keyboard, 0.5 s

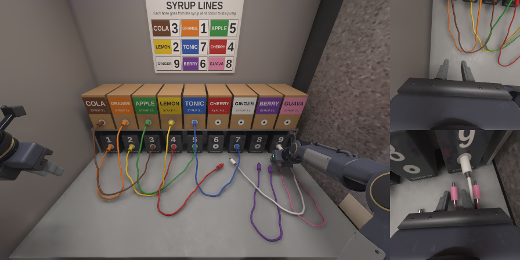R 399 500 545, 7 77 64, 99 0 -11, 30. L -386 298 281, 0 90 43, 100 0 0, 30. Base. Head 0 31. Camera 515, 0 52 86, 100 0 0

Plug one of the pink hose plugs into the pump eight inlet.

R> x30
